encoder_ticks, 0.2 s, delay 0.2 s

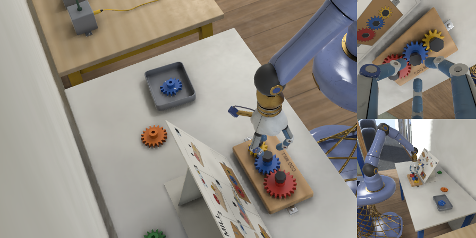R joints -65 37 -40 110 33 45 153, 428 243 114, 1 0 -100, -83 -55 -1, 39, tips 0 -28 146, 25 11 146, -23 16 146. Torso joints 536. Base. Camera 671 1060 1300, -2 -63 -78, -98 17 -11
1312,2465,1593,3294,2421,2561,3789,39,0,-28,146,25,11,146,-23,16,146,536,0,0,2048

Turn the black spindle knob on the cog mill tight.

1251,2292,1559,3386,2271,2591,3661,59,0,-37,146,33,19,147,-32,20,147,536,0,0,2048
